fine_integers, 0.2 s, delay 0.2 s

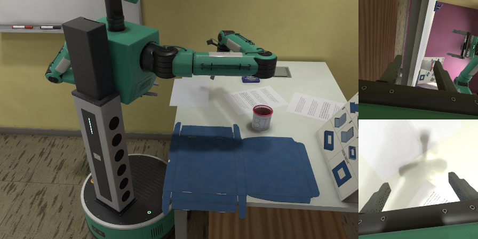R 500 -256 137, -5 19 -98, 99 11 -3, 110. L 340 46 11, 51 -84 -18, 10 -15 98, 60. Base. Camera -950 -1055 1030, 65 48 -59, 58 -82 -2
49979,-25644,13662,-19821,-22089,-1602,10982,34008,4590,1131,16972,4770,3904,5973,0,0,0

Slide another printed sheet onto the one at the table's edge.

53054,-33714,19714,-15526,-23852,-2429,10982,33997,4571,1125,16963,4775,3903,5973,2,8,-4
